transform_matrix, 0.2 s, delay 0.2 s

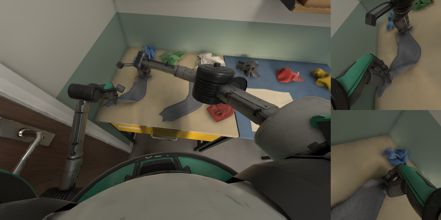R 639 58 795, 1 1 -100, 100 2 1, 0, tips 16 43 122, 21 58 125, 4 58 124, -13 54 121, -27 55 110. L 446 199 844, 0 -1 -100, -100 -6 0, 0, tips 16 -44 122, 21 -57 125, 3 -56 124, -13 -51 122, -28 -53 109. Base. Head -8 57. Camera 102 -9 1320, 46 -7 -88, -13 -99 1
right matrix: -0.023 1.000 0.009 0.639 1.000 0.023 0.006 0.058 0.005 0.010 -1.000 0.795; gripper: 0.000; thumb: 0.016 0.043 0.122; index: 0.021 0.058 0.125; middle: 0.004 0.058 0.124; ring: -0.013 0.054 0.121; little: -0.027 0.055 0.110
left matrix: 0.060 -0.998 -0.001 0.446 -0.998 -0.060 -0.009 0.199 0.009 0.002 -1.000 0.844; gripper: 0.000; thumb: 0.016 -0.044 0.122; index: 0.021 -0.057 0.125; middle: 0.003 -0.056 0.124; ring: -0.013 -0.051 0.122; little: -0.028 -0.053 0.109
base: 0.000 0.000 0.000
head: -0.132 1.001

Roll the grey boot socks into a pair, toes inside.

right matrix: -0.023 1.000 0.002 0.634 1.000 0.023 0.005 0.052 0.004 0.002 -1.000 0.815; thumb: 0.019 0.064 0.111; index: 0.020 0.042 0.119; middle: 0.004 0.051 0.121; little: -0.027 0.054 0.110
left matrix: 0.060 -0.998 -0.002 0.447 -0.998 -0.060 -0.009 0.199 0.009 0.003 -1.000 0.844; thumb: 0.017 -0.056 0.116; index: 0.020 -0.047 0.121; middle: 0.004 -0.052 0.122; little: -0.028 -0.054 0.109
